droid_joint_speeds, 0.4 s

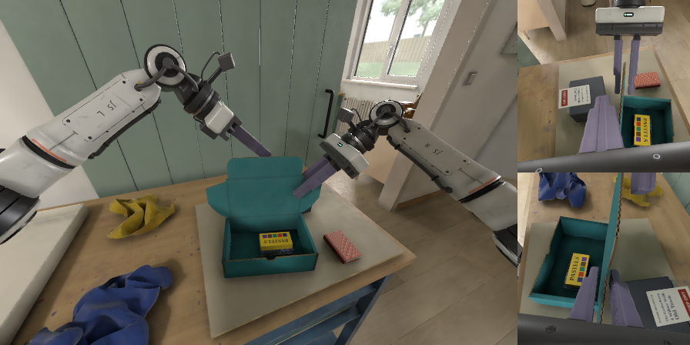R joints 77 37 -53 71 -71 91 -57, 553 -129 162, -3 70 -71, 100 4 0, 18. L joints 91 20 -61 73 -82 76 -20, 576 -43 260, 20 -68 -71, -96 -28 0, 0. Torso joints 258. Base. Camera 160 -5 451, 86 -5 -51, -6 -100 0

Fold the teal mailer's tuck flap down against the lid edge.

[-0.02, 0.00, -0.01, 0.02, -0.01, -0.03, 0.01, 0.86, 0.00, 0.00, 0.00, 0.00, 0.00, 0.00, 0.00, 1.00, 0.000, 0.000, 0.000, 0.000]
